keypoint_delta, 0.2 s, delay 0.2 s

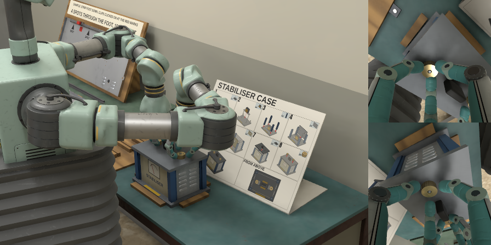R -31 763 1487, -12 98 16, -95 -17 28, 33, tips 0 -25 146, 21 12 147, -21 13 146. L -105 767 1582, 0 100 1, 95 -1 32, 20, tips 0 18 146, 14 -11 146, -17 -6 146. Base. Camera 909, -1 41 91, 100 3 0

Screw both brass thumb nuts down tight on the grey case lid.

R500500500495499502504501499t500501500i500500500m500500500 L500499501485500493515500505t500483492i480516486m527509484 B500500500
